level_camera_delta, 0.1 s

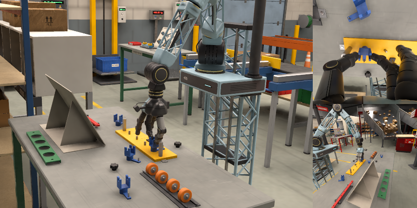R 8 567 1566, -1 100 -1, -49 0 87, 31, tips 0 -28 176, 30 95 176, 0 26 178, -30 95 176. Base. Camera 645, 1 26 97, 100 -3 0

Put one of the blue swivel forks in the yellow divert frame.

R500503500500500500485t500514496i500500500m500479493r500500500 B500500500
